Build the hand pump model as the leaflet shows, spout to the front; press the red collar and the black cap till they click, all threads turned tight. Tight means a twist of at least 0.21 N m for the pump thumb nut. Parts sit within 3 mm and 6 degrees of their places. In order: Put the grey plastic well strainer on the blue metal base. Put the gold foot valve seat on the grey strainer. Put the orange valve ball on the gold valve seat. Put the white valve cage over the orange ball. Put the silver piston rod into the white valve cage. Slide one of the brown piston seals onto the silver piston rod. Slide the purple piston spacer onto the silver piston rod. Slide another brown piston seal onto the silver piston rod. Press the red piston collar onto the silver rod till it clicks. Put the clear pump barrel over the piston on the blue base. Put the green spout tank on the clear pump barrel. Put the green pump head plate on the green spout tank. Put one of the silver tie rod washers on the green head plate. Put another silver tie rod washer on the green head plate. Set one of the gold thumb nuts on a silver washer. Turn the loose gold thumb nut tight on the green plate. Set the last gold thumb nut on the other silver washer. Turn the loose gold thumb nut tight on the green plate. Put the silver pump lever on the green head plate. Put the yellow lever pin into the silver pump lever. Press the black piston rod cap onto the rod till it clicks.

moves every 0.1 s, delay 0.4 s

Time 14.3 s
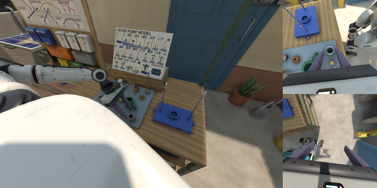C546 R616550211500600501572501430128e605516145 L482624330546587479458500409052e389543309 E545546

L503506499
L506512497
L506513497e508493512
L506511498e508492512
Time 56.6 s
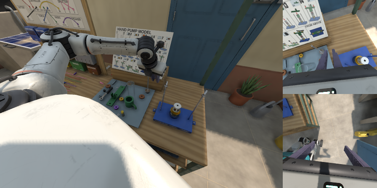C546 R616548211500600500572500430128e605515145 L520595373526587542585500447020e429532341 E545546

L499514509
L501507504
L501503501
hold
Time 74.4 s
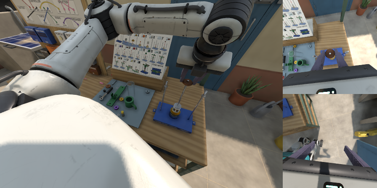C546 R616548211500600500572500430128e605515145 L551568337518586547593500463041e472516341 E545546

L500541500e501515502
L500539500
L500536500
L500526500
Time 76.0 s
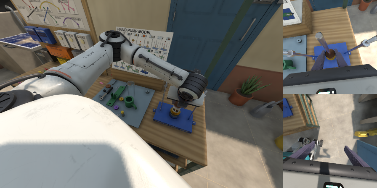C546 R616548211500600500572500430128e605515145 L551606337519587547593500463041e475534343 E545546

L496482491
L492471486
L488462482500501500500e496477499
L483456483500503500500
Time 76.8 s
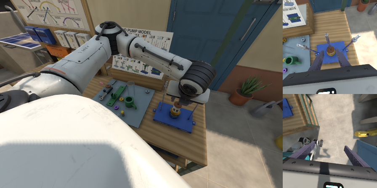C546 R616548211500600500572500430128e604515145 L547592330520587546592499462053e473528343 E545546

L466475529500513500489
L466485534500512501500
L466493536500512501500
L465504536500513501500
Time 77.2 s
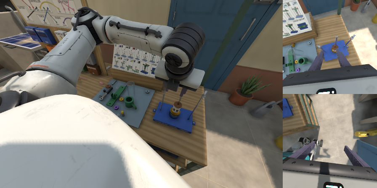C546 R616548211500600500572500430128e604515145 L535574330526586543586500449053e459520344 E545546

L465513534500513500500
L464523527500513500500
L463529520501513500500
L462533512501513501500
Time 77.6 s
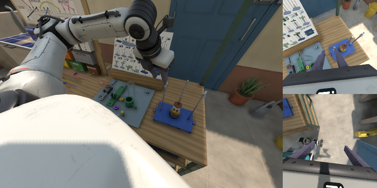C546 R616548211500600500572500430128e604515145 L522569343533587538576500435042e430525341 E545546

L461534506500512501500
L460534501500512500500e464511459
L459532498501513500500e468512457
L459531494501513500500
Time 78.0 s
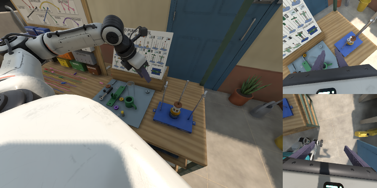C546 R616548211500600500572500430128e605515145 L504580355540587530560500420042e406534329 E545546

L459531493500513500500
L457532491500513501500
L458531491500512501500
L459532490500510501500e489503469
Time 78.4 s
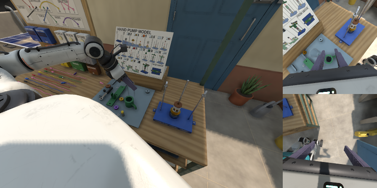C546 R616548211500600500572500430128e605515145 L487594355545586522543500410042e390539311 E545546

L460534491500507500500e491506470
L466536492e495505478
L475536494e497504486
L489530497
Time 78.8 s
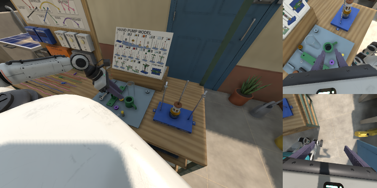C546 R616549211500600500572500430128e605515145 L468608352548586513527500404042e381540294 E545546

L502522500500500501500
L506514502
L505508501
hold
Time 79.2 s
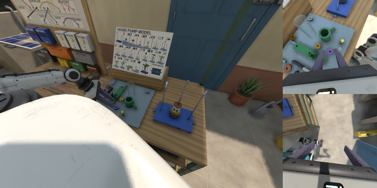C546 R616548211500600500572500430128e605515145 L456623348550586511522500403042e379543284 E545546

L501501500
hold
hold
hold
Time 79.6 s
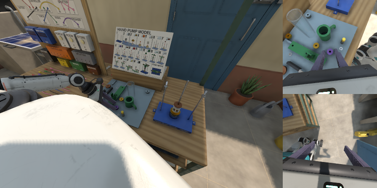C546 R616548211500600500572500430128e605515145 L458629349549587511522500402042e379543287 E545546

L503506501
L506512501
L506511502
L504507501
L503504501
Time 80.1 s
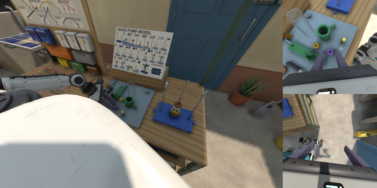C546 R616548211500600500572500430128e605515145 L458629349549587511522500402042e380543288 E545546

hold
L500500500
L500499500500500500460
L500499500500500500460
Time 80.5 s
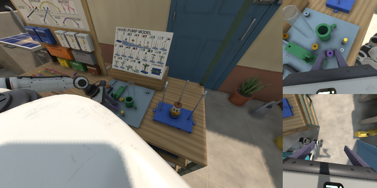C546 R616548211500600500572500430128e605515145 L460633349549587511522500402042e381543292 E545546

L500500500500500500460
L500500500500500500468
L500499500
L501490500
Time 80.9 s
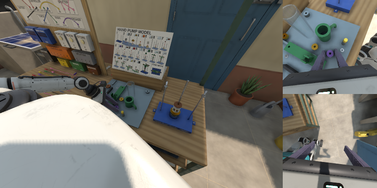C546 R616548211500600500572500430128e605515145 L460633349549587511522500402041e381543292 E545546

L505479501e498499495
L514467503e501501501
L525460506e503499510
L532458507e506496519
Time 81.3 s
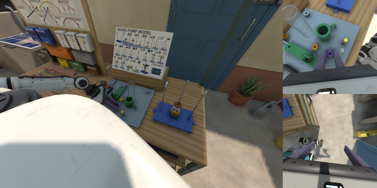C546 R616548211500600500572500430128e605515145 L460633349549587511522500402029e381543292 E545546

L535458506500499500500e509499523
L537459506500496500500
L538461505500493500500
L539462503500491499500
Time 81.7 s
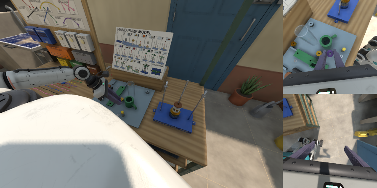C546 R616548211500600500572500430128e605515145 L468618351548587511522500403029e381542293 E545546

L540462501500490499500
L541464498500489499500
L542466497500489500500
L543467494500489500500
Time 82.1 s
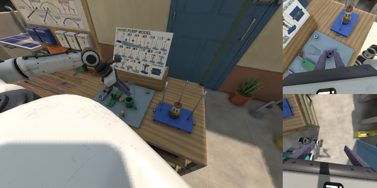C546 R616549211500600500572500430128e605515145 L484600354547587515530500404029e386541304 E545546

L543467492500489499500
L542468490500489499500
L542468489500489500500
L542468487500489500500e554472525
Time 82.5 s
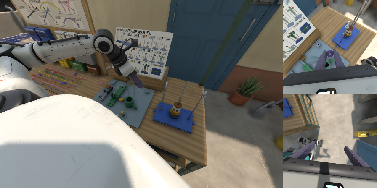C546 R616549211500600500572500430128e605515145 L502585353544587522545500410029e397537320 E545546

L541468486500490499500
L540469484500490499500
L541472482500490499500
L544481481500491500500
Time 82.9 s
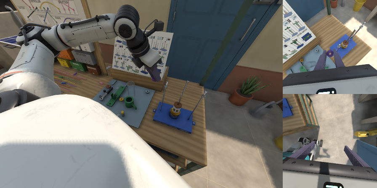C546 R616549211500600500572500430128e605515145 L520570348540587530559501419029e417529336 E545546

L545493482500492500500
L535505487
L521512492500499499500
L509511497
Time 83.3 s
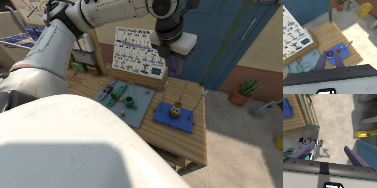C546 R616548211500600500572500430128e605515145 L538557341535587535571500429029e442516342 E545546

L502508499500500499500e501500500
hold
L500502500
hold
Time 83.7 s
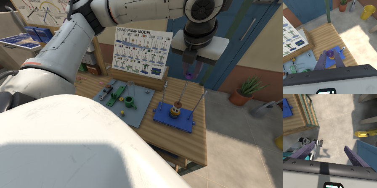C546 R616548211500600500572500430128e604515145 L551560336533587537575500434029e461512341 E545546

hold
hold
L499501500
L499504501
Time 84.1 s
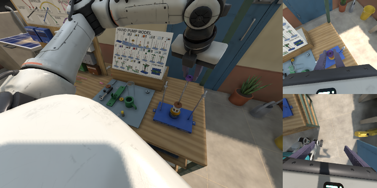C546 R616549211500600500572500430128e605515145 L551562336533587537575500433029e461512342 E545546

L500506501
L500508500
L500512499
L500517500
L500526500
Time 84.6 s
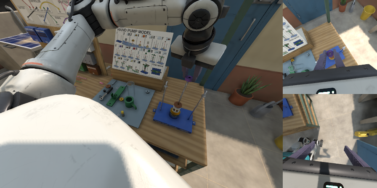C546 R616548211500600500572500430128e605515145 L551563337533587537575500434029e461513342 E545546

L500535500
L500539500e499515504
L500539500e501515503
L500539499e502517503
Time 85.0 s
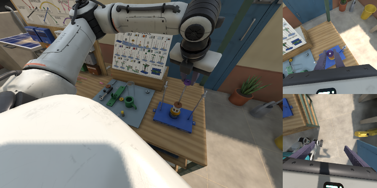C546 R616548211500600500572500430128e605515145 L551569337533587537575500434029e461515342 E545546

L500540499e502517503
L500538500
L500534500
L500525500
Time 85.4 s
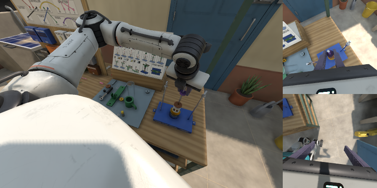C546 R616548211500600500572500430128e605515145 L551586337533587537575500434029e461522344 E545546

L499515500
L499506500
L500502500
hold
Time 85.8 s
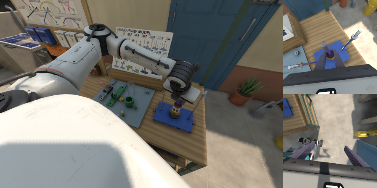C546 R616548211500600500572500430128e605515145 L551602336533587537575500434029e463530345 E545546

hold
L500501500500500500511
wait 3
L498494498
L495485494
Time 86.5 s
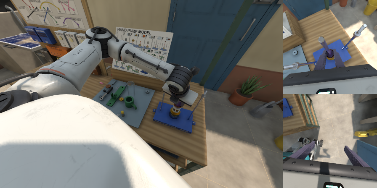C546 R616548211500600500572500430128e605515145 L551604337533586537575500433029e463532345 E545546

L490472489
L485461485e492479498
L482453485500498500500e490473497
L479450489500496500500
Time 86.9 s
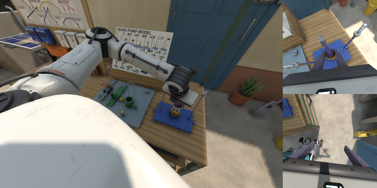C546 R616548211500600500572500430128e604515145 L551603336533587537575500433040e463531345 E545546

L474453497500495501500
L467459509499493501500
L463470522499492501500
L460483533500491501500
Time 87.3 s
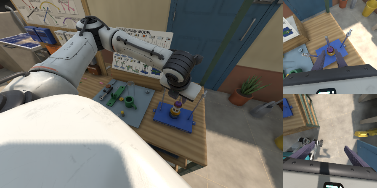C546 R616548211500600500572500430128e605515145 L545588330534586538575500434040e459523344 E545546

L459495539500491501500e453509494
L460504540500491500500e453513491
L460510540500491500515
L460513539501491501500
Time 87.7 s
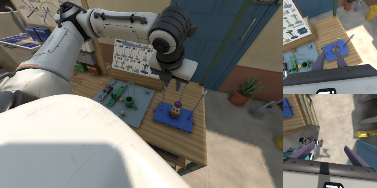C546 R616549211500600500572500430128e604515145 L532570334530587540581499442040e446518343 E545546

L459517536501491501500
L458521533500491500500
L457523530500491500500
L456524527501491501500
